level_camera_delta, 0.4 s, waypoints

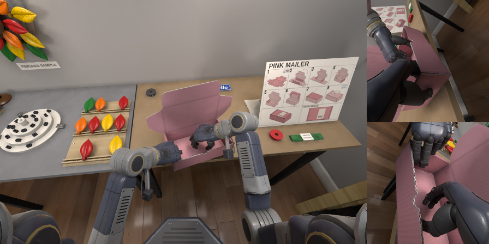R 79 597 330, 2 100 7, -96 0 27, 31, tips 15 24 125, 24 69 125, 6 69 126, -10 40 67, -21 39 60. L -57 586 273, -12 91 40, -96 0 -27, 5, tips 13 -45 123, 23 -67 124, 6 -65 124, -10 -43 55, -22 -42 51. Base. Head 0 52. Camera 1432, 0 79 61, 100 0 0

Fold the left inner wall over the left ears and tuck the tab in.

R500500500500500500499t500500500i500499500m500500500r500500500l500500500 L500500500500501500495t499491496i500503499m500508497r500500500l501501501
